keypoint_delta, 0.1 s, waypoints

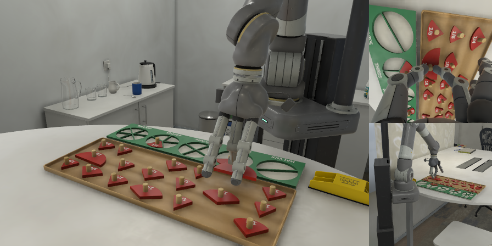R 128 320 632, -3 100 -6, -45 -7 -89, 8, tips 0 -17 176, 30 114 165, 0 15 178, -30 116 164. Base. Camera 393, 0 35 94, 100 -1 0

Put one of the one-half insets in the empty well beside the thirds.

R573493555497500494515502505t500502499i500498501m500495498r500496503 B500500500
